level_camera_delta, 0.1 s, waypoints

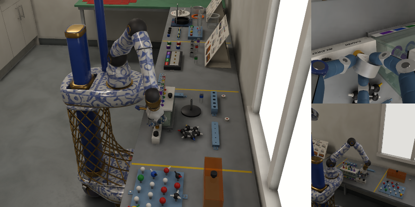R -11 1082 1464, 7 91 40, 68 -34 65, 22, tips 0 -20 146, 20 8 147, -14 9 145. Base. Camera 1173, -1 55 83, 100 1 0

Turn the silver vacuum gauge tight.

R499498503505568528486t500510495i485497493m510494495 B500500500
